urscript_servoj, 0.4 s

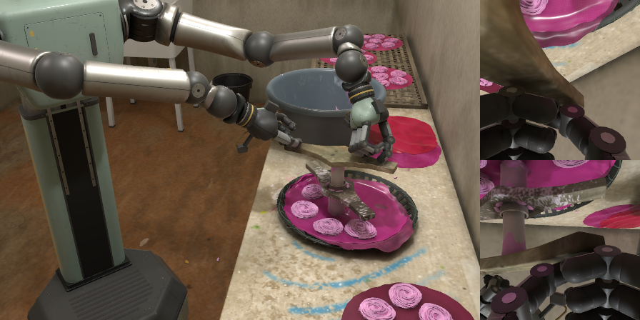R joints 91 -18 -107 63 -21 -6 15, 555 401 190, 31 77 -56, -93 38 1, 0, tips 0 4 142, 23 11 109, 0 12 109, -23 11 109. L joints 61 49 -28 56 -69 -27 -29, 750 504 196, 63 -7 -78, 16 99 4, 0, tips 0 -10 138, 23 -11 108, 0 -11 108, -23 -11 108. Torso joints 679. Camera 1435 -361 798, -72 48 -49, 56 82 -2
servoj([1.5893, -0.3133, -1.8619, 1.1002, -0.3731, -0.1094, 0.2685]) # right
rq_move(255) # right
set_thumb([0.000, 0.004, 0.142]) # right
set_index([0.023, 0.011, 0.109]) # right
set_middle([0.000, 0.012, 0.109]) # right
set_ring([-0.023, 0.011, 0.109]) # right
servoj([1.0717, 0.8610, -0.4928, 0.9854, -1.2118, -0.4628, -0.5139]) # left
rq_move(255) # left
set_thumb([0.000, -0.010, 0.138]) # left
set_index([0.023, -0.011, 0.108]) # left
set_middle([0.000, -0.011, 0.108]) # left
set_ring([-0.023, -0.011, 0.108]) # left
set_torso([0.679])

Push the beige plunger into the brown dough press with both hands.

servoj([1.5699, -0.3358, -1.8830, 1.0607, -0.3861, -0.0884, 0.2575]) # right
set_thumb([0.000, -0.006, 0.148]) # right
set_index([0.023, 0.010, 0.109]) # right
set_middle([0.000, 0.011, 0.109]) # right
servoj([1.0578, 0.8465, -0.5172, 0.9499, -1.1934, -0.4667, -0.5465]) # left
set_thumb([0.000, 0.008, 0.150]) # left
set_torso([0.676])
